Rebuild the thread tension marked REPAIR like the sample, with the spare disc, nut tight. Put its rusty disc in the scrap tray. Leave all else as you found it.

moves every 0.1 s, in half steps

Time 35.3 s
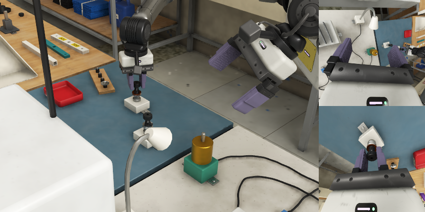C531 R484653528500600500406500465025e519589600 L530586407432573504469466589094e607606362

R500500500500386500500
R500500500500382500500e498496496
R500500500500382500500
R500500500500382500500
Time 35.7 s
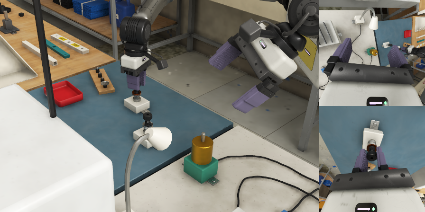C531 R484653528500600500463500407025e519589600 L530586407432573504469466589094e607606362

R500500500500382500500e500500500
R500500500500382500500
R499500499501382501500
R499500499501382501500e498498496
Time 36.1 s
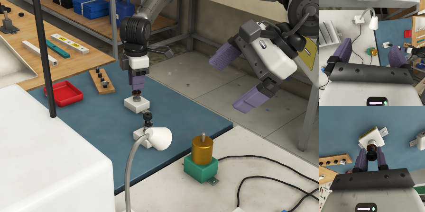C531 R484653528500600500543500410025e519590600 L530586407432573504469466589094e606606362

R499500499500382500500
R499500499500382500500
R499500499500382500500e500496500
R499500499500382500500
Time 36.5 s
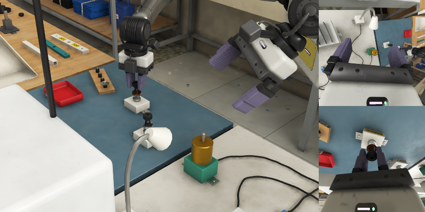C531 R484653528500600500596500471025e519589600 L530586407432573504469466589094e606606362

R499500499501382501500
R499500499501382501500e500494500
R500500500500382500500
R500500500500382500500
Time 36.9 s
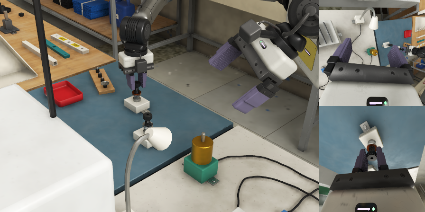C531 R484653528500600500586500551025e519588600 L530586407432573504469466589094e607606362

R501500499500382500500
R501500499500382500500e500496500
R500500500500382500500
R500500500500382500500
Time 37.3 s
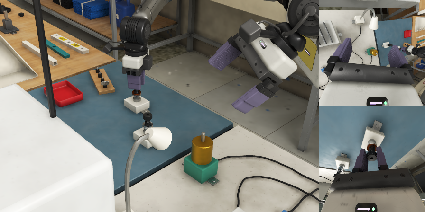C531 R484653528500600500520500598025e519588600 L530586407432573504469466589094e606606362

R500500500500382500500e500500500
R500498500500382500500
R500498500501382501500
R500500500500390500500e500498500
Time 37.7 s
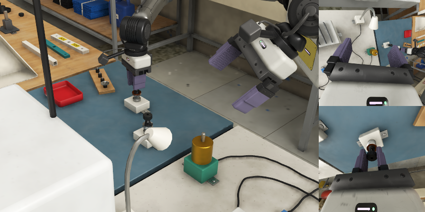C531 R484653528500600500450500587025e519589600 L530586407432573504469466589094e606606362

R500498500500428500500
R500494500500470500500
R500490500
R500484500
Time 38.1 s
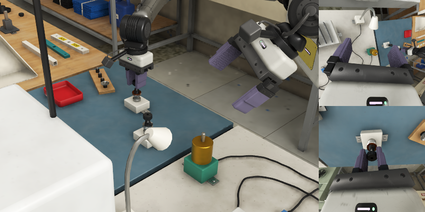C531 R484651528500600500425500566025e519588600 L530586407432573504469466589094e606606362

R500482500
R500482500
R500486500
R500490500
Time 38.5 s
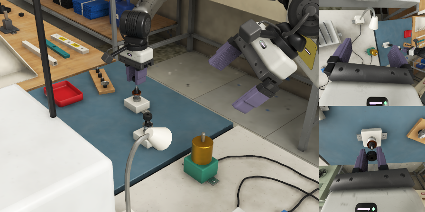C531 R484648528500600500425500566025e519586601 L530586407432573504469466589094e606606362

hold
hold
hold
R488502495500502500500
R475502489500506500500
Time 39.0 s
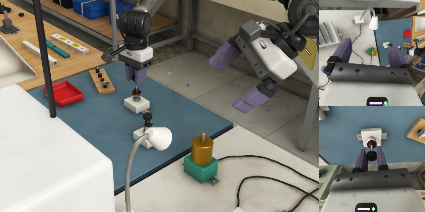C531 R483648528500600500425500566025e519586600 L530586407432573504469466589094e606606362

R456502477500510500500
R437506468500514500500
R429520466500520500500
R433536467500522500500e487522430
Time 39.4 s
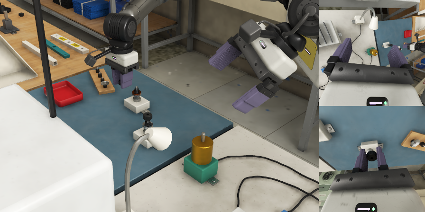C531 R472650523501600500432500574025e516589590 L530586407432573504469466589094e606606362

R452558476500520503500
R471574485500516503500
R488580495500512500500
R496572499
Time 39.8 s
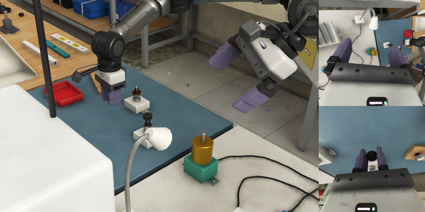C531 R465663519500600500441500581025e515597580 L530586407432573504469466589094e606606362

R499552501
R500534500
R500518500499502501500
R500510500500502500515
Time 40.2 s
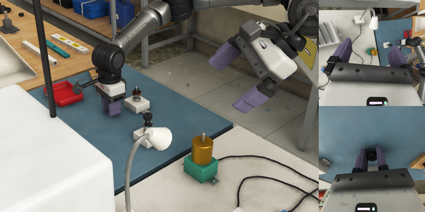C531 R465671519500600500442500582025e515602579 L530586407432573504469466589094e606606362

hold
hold
hold
hold
hold
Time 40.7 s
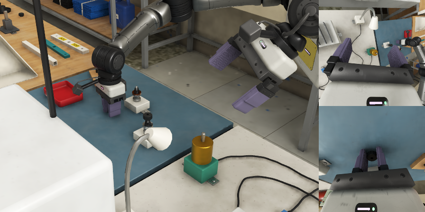C531 R465672519500600500443500582025e516602578 L530586407432573504469466589094e606606362

hold
hold
hold
hold
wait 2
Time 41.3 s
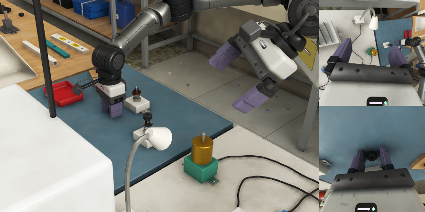C531 R465672519500600500443500582040e516602578 L530586407432573504469466589094e606606362

R500490500
R500478500499500501500
R499454499496502507500e495466517
R497436500494504516500
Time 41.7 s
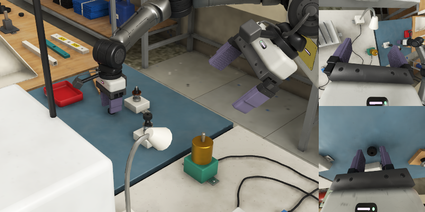C531 R464665519497600498443500582040e515599580 L530586407432573504469466589094e606606362

R499418501489508530500
R506416505481512545494
R522428511474514557500
R538446520468514563500
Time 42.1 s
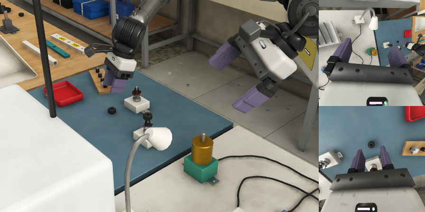C531 R467650521464592487452494587037e517589596 L530586407432573504469466589094e606606362

R553464525466514563500
R562474526463512560500
R558486522468510552500
R547494520474508541500
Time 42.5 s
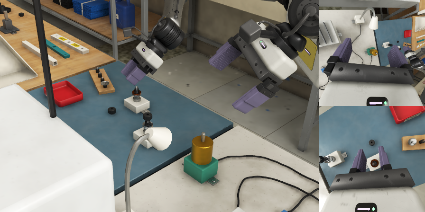C531 R478645526430566472461498592034e525594615 L530586407432573504469466589094e606606362

R528504511483504525500
R513510506491502513500
R503510503
R499510501
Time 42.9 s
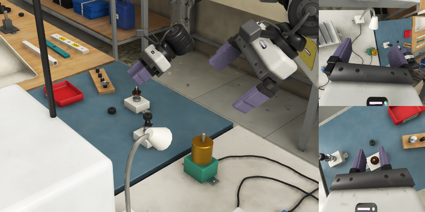C531 R481646527424557469463500593034e529600620 L530586407432573504469466589094e606606362

hold
R500504500500500500500
hold
R500500500
hold
R500502500
